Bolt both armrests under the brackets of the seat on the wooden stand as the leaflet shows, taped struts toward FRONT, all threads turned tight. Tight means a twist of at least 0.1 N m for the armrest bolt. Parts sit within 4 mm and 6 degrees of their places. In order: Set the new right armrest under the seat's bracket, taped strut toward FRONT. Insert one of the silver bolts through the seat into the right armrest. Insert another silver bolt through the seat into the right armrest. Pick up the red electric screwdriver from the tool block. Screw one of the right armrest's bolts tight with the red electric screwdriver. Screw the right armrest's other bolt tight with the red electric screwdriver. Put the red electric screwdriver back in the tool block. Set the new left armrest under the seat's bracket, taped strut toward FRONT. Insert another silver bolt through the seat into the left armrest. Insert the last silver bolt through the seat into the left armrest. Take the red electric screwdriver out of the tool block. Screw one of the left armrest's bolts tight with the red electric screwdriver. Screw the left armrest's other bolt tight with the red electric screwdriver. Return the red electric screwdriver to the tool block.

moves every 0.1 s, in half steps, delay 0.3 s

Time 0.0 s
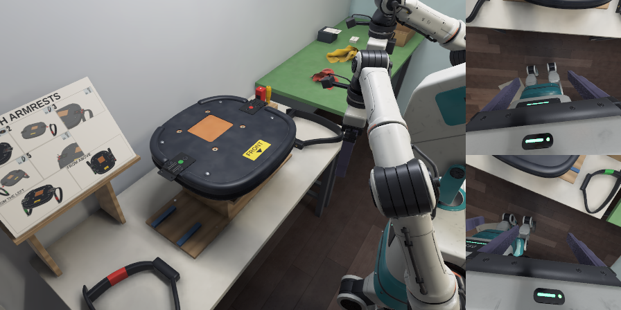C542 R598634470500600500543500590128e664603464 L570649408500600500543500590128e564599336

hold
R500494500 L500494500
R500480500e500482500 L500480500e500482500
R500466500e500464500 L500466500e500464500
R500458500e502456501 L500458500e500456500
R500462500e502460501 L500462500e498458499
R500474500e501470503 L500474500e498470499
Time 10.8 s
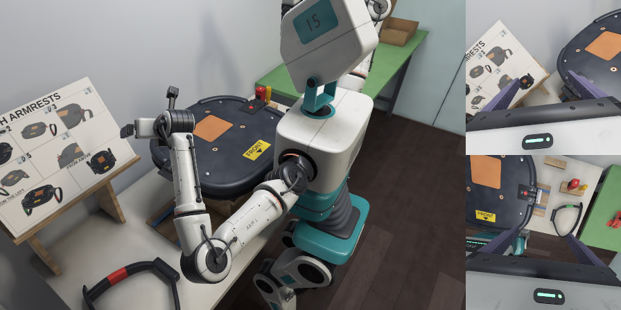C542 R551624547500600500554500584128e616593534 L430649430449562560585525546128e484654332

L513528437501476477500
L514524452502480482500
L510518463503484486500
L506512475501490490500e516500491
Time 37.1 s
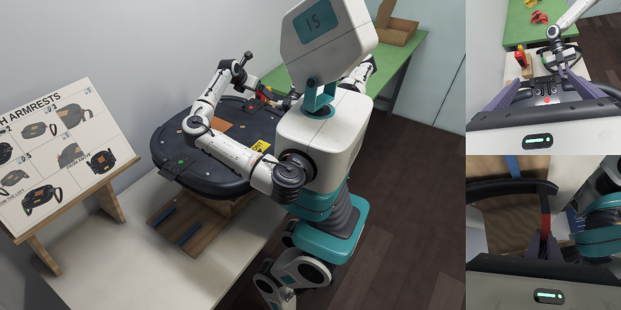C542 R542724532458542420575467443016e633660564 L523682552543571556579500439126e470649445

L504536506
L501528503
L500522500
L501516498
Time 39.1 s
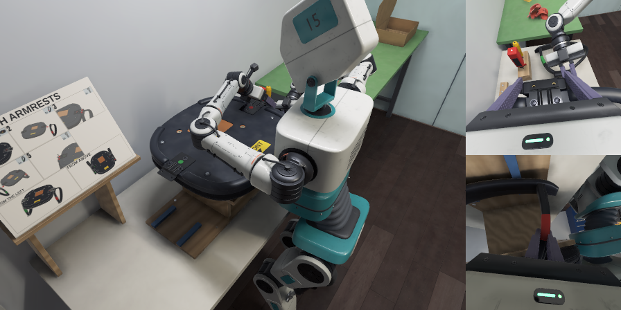C542 R542724532458542419575466443016e632659564 L526695556543571556579499439111e472656448

hold
hold
hold
R505496510
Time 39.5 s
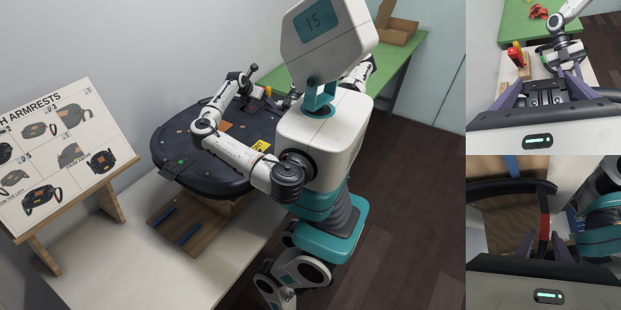C542 R542724532458542420575467443044e632659564 L526695556543571556580500439111e472656448

R515486526
R523478544502498501500
R528472560504496501500
R521474558509492505496
R506490538518486508500
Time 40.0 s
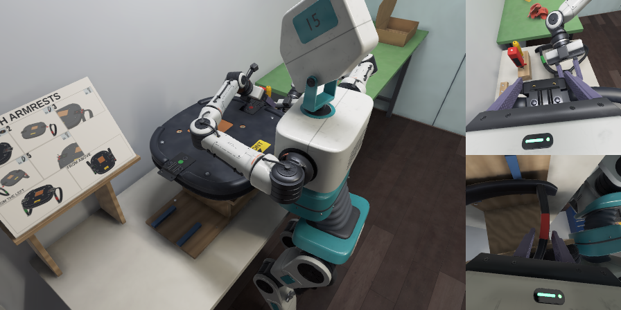C542 R544722536458542420575467443044e635660563 L526695556543571556579500439111e472656448

R494502523524480510494
R492506518528478511500
R490506518528478511497
R488506517527478513500e484496509
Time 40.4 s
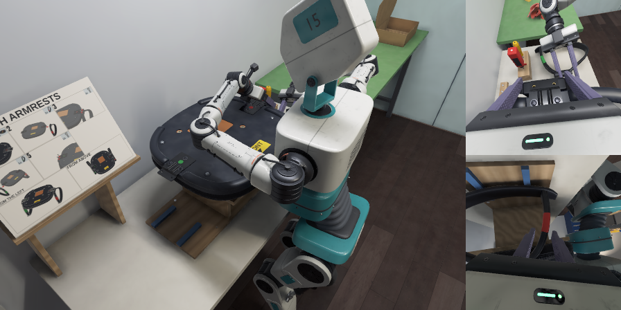C542 R548719547462548421581476446038e633659564 L526695556543571556579500439111e472655448

R488508517527478513497e485498508
R490508518528478511500e487496506
R489506520528480511497e487492506
R487506519527480513500e489494507
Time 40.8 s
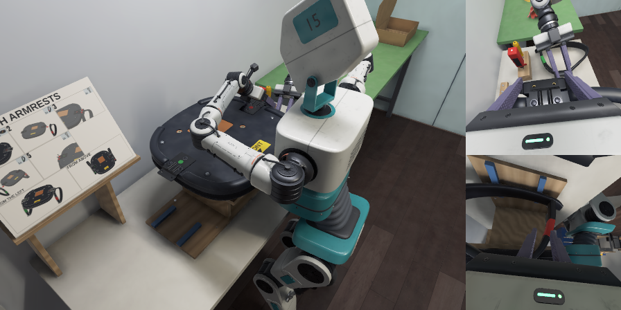C542 R545720551470561427590494458032e629658566 L526695556543571556579500439111e472656448

R485506520527478513500e487494508
R484506524526478511500e480492510
R474502533526478511497e468490515
R462500544523476512500
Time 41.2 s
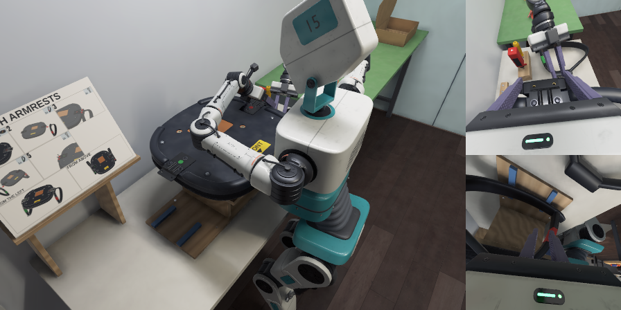C542 R543722555475573437596510473029e626656567 L526695556543571556579500439111e472656448

R451498553521474511500
R439494562521472511500
R432492570521472511500
R429492573520472511500e401478511
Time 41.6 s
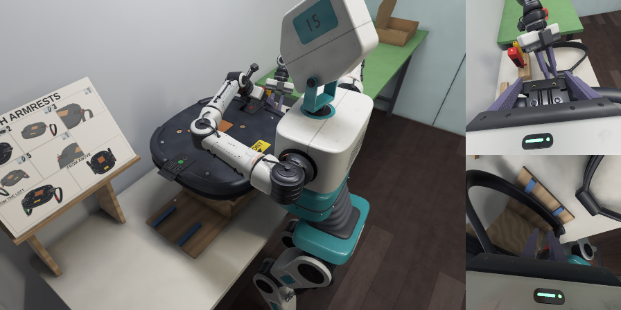C542 R537722562478581446598520491026e620654570 L526695556543571556579500439111e472656448

R427490575520470511500
R424490576521470511500
R427494573521472511500
R428496571521472511500
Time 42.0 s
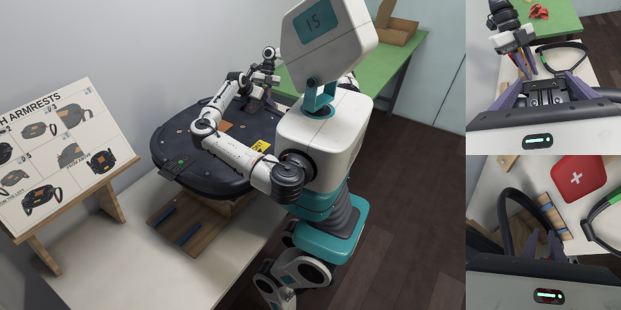C542 R523721577482587454595528516026e601650574 L526695556543571556580500439111e472656448

R432504559521472511500
R437514544521472511500
R444524528522472510500
R447534512524472510500
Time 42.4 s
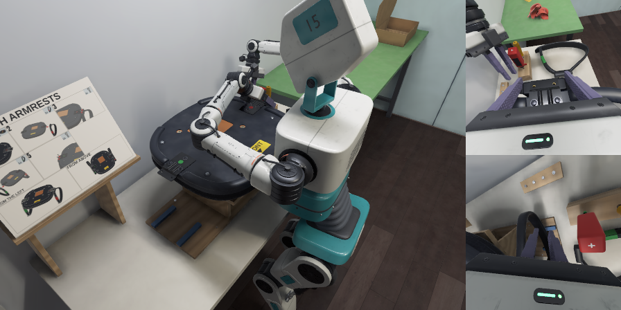C542 R505719595484592465584531544026e571651570 L526695556543571556580500439111e472656448

R451540502523472512500e485506493
R454544497523472512500e492500497
R456546494521474511500e494506498
R454546491521474511500
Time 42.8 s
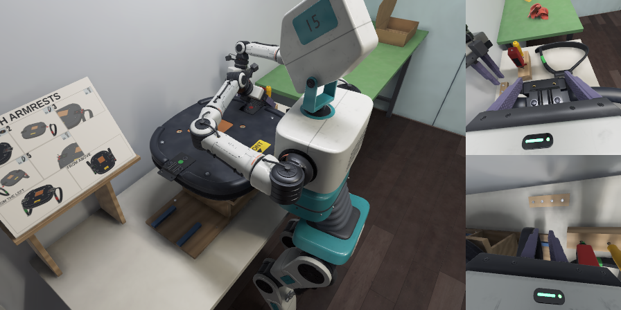C542 R493725599484596476570528566026e561654567 L526695556543571556579500439111e472656448

R453546489521472511500
R453544489521472511500
R454544491521472511500
R454546491521472511500
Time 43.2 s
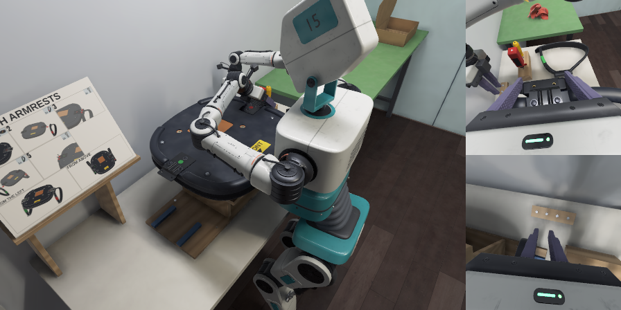C542 R483736598480597488552521583026e559657566 L526695556543571556579500439111e472656448

R454544491521474511500
R458540492521476511500
R465534490516478508500
R477522494511486506500
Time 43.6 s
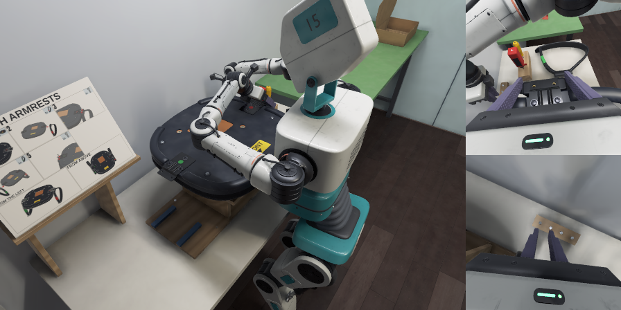C542 R473746596474597499531510595026e555661564 L526695556543571556579500439111e472656448

R486512497507492504500
hold
hold
hold
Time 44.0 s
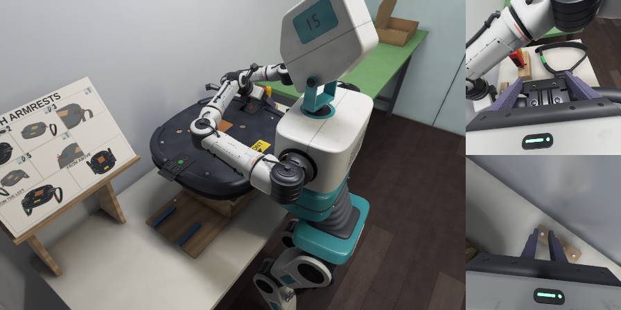C542 R467752594469595505517500598026e553665562 L526695556543571556579500439111e472656448

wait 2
R500508500
R498516499
R499522497
R500524500
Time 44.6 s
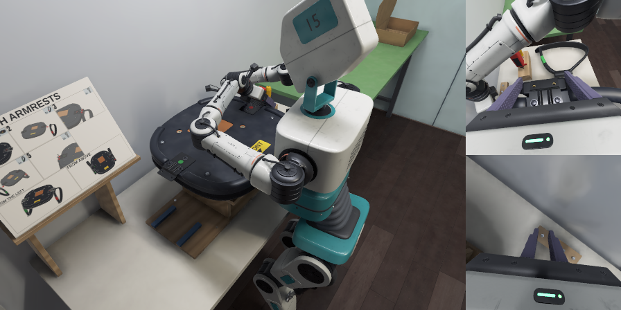C542 R466753594468595506517500599026e553665562 L526695556543571556579500439111e472656448

R500520500
R498512499
R498504499
hold
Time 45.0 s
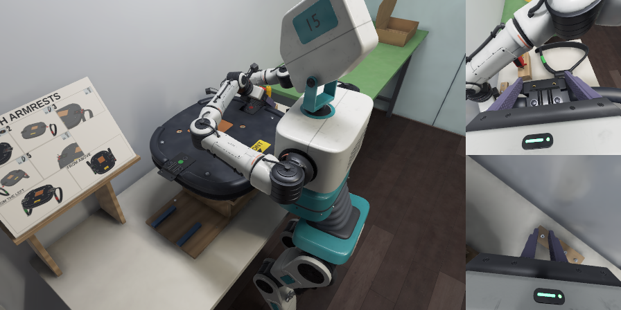C542 R466757594468595506517500599026e552668561 L526695556543571556579500439111e472656448

R500500500500500500474
hold
hold
hold
hold
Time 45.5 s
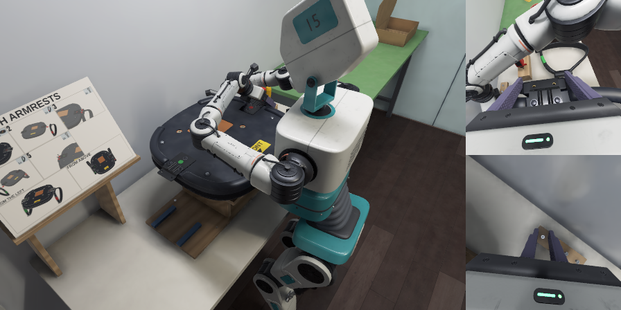C542 R466759594468595506517500599026e551669560 L526695556543571556579500439111e472656448

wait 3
R500492500
R500482500e501482504
R502470501
R505460497
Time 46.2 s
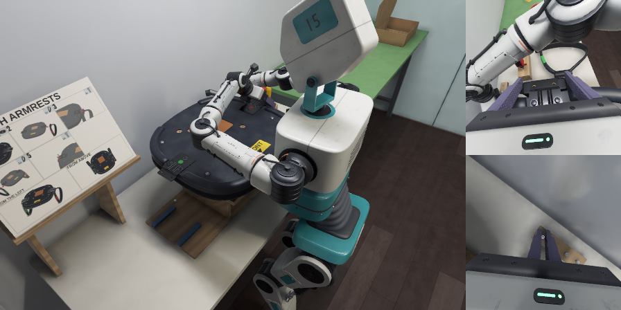C542 R466759594468595505517500599010e551669560 L526695556543571556579500439111e472656448

R515438492499494497500
R528418491497486497500
R536408487495484496500
R539408484493482496500e544444519
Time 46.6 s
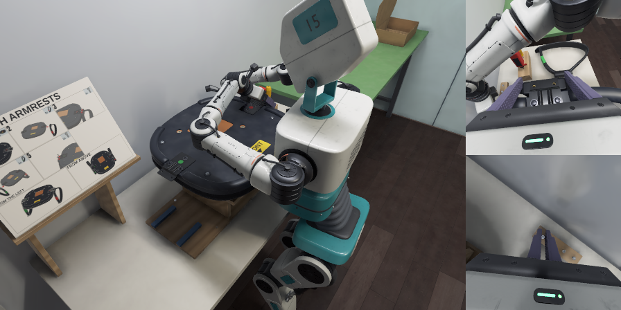C542 R467749594468595505515499599010e555662563 L526695556543571556579500439111e472656448

R540408482495478496500
R545412479497476497500
R551416475499472497500
R554418470499470497500
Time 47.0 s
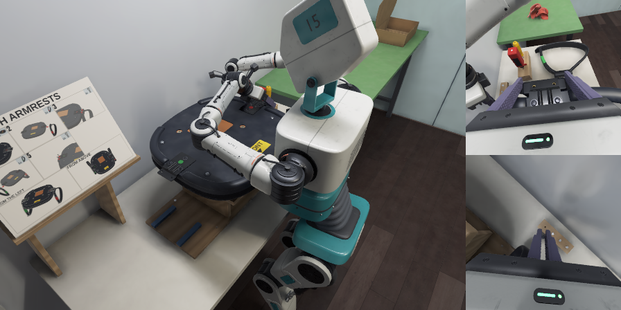C542 R475729591470595498501502600010e566650568 L526695556543571556579500439111e472656448

R558420467501466496500e554464508
R562424466501464496500e553466505
R562424466501464496500
R562424466501464496500
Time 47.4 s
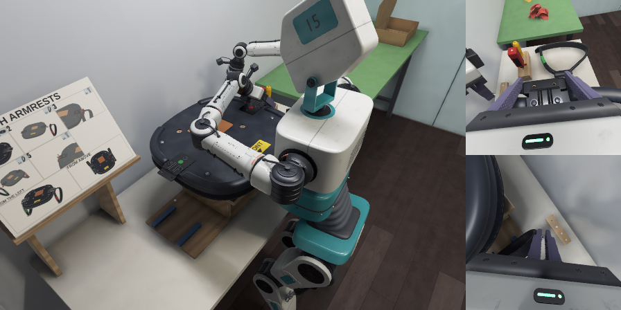C542 R487711584472596493479502598010e578642571 L526695556543571556579500439111e472656448

R560424465503464497500
R562424466503464499500
R562422466503464499500e537478496
R560426465501464498500
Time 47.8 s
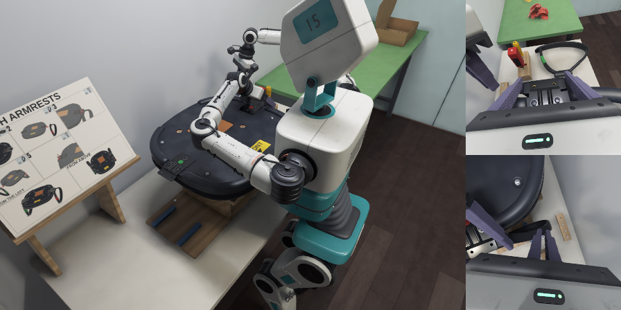C542 R500694577476596488454500589010e590637571 L526695556543571556579500439111e472656448

R552448452499464497500
R542474438496466501500
R528502429492470504500
R517526430490474505500
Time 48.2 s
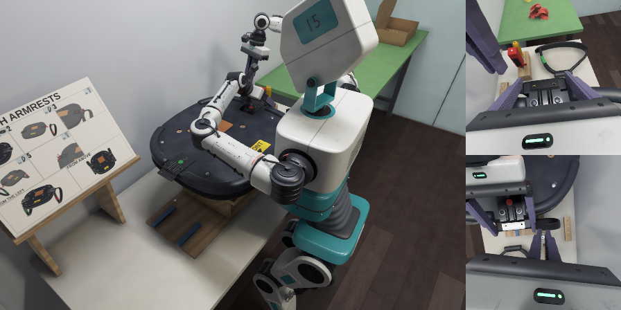C542 R511680570479597484435498576010e597634571 L526695556543571556579500439111e472656448

R508534450491484503500
R503530478495494503500
R500524494e506504500
R501516498
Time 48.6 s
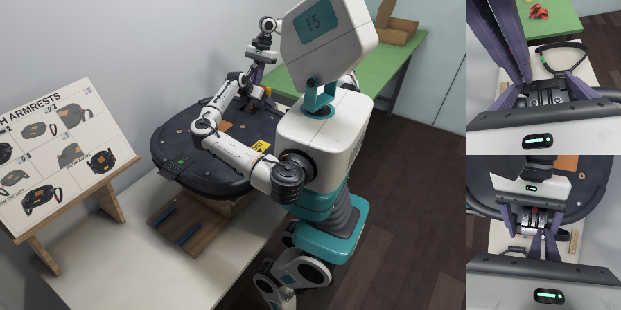C542 R516683555481595475420500560010e602638571 L526695556543571556579500439111e472656448

R500506500
R500502500
hold
hold
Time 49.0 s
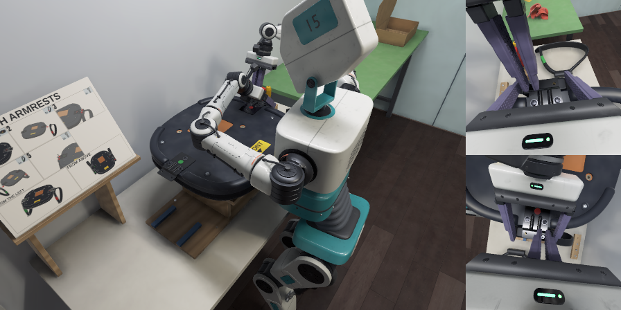C542 R517687554480595474420500560010e604639571 L526695556543571556579500439111e472656448

R501500498
R501504498
R499506497
R499508497
R501508498
R502508501
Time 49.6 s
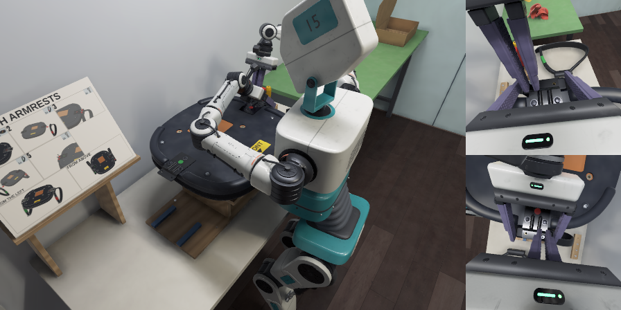C542 R517687554480595474420500560010e604639571 L526695556543571556579500439111e472656448

R500508500
R500508500
R500506500
hold
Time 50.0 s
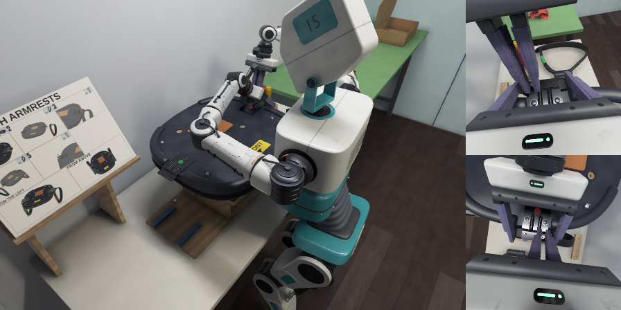C542 R517689554480595474420500560010e604640572 L526695556543571556579500439111e472656448

hold
hold
R500500500500500500510
hold
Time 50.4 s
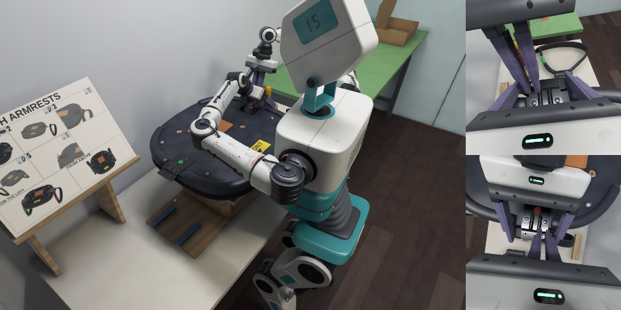C542 R516690554480595474420500560010e604640572 L526695556543571556579500439111e472656448

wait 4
R501492498
R501476498
R501466509499502502500 L501498498500500500515
R502464526501506504500
